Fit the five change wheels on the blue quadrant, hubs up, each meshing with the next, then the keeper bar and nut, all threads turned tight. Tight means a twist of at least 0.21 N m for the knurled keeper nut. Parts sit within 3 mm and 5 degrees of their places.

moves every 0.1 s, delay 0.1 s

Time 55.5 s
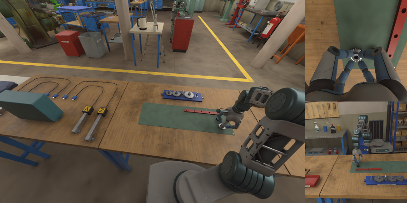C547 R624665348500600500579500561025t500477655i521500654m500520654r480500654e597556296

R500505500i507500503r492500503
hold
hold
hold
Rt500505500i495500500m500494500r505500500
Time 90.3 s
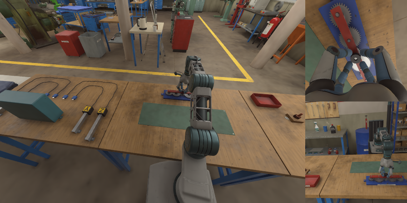C547 R567655427500600500592500539038t500471657i529500658m500528658r472500657e558582356

R499499500500443500500
R500500499500444500500
R500500500500444500500
R500500500500444500500
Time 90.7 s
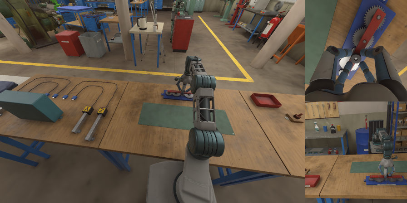C547 R567655427500600501533499594038t500471657i529500658m500528658r472500657e561583355

R500500500500443499500
R500500500500443499500
R500500500499444500500
R500500500499444500500
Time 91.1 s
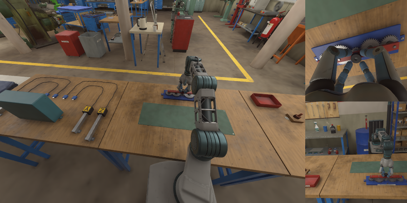C547 R567655427500600501452499588038t500471657i529500658m500528658r472500657e562584355

R500500500500443499500e504507500
R500499500500443499500
R501500499500444500500
R500501500500444500500
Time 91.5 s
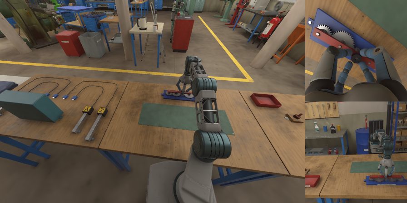C547 R567655427500600500403500523038t500471657i529500658m500528658r472500657e563587355

R500500500500443500500
R499499500500443500500
R499500500500444500500
R500500500500448499500
